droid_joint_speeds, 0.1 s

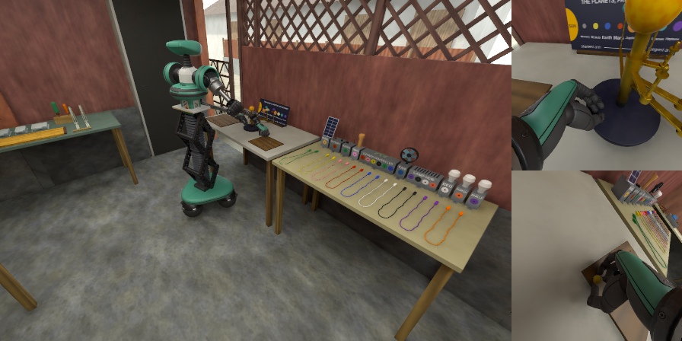R joints 4 53 -31 86 13 -73 107, 369 -483 805, -1 1 -100, 21 -98 -1, 13, tips 17 27 106, 17 67 108, 6 43 74, -10 40 66, -21 39 59. L joints 28 -8 -66 58 -18 -46 106, 455 -199 841, 14 -52 -84, -97 -26 0, 6, tips 15 -36 124, 24 -57 125, 6 -57 126, -10 -41 66, -22 -39 60. Torso joints 411. Base. Camera -1255 -1616 1659, 68 51 -53, 60 -80 -1

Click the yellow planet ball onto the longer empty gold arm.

[0.00, 0.00, 0.00, 0.00, 0.00, 0.00, 0.00, 0.89, 0.001, 0.033, -0.001, 0.000, -0.030, 0.000, 0.000, 0.000, 0.000, 0.000, 0.000, 0.000, 0.000, 0.000, 0.000, 0.00, 0.00, 0.00, 0.00, 0.00, 0.00, 0.00, 0.88, 0.000, 0.000, 0.000, 0.000, 0.000, 0.000, 0.000, 0.000, 0.000, 0.000, 0.000, 0.000, 0.000, 0.000, 0.000, 0.000, 0.000, 0.000, 0.00]
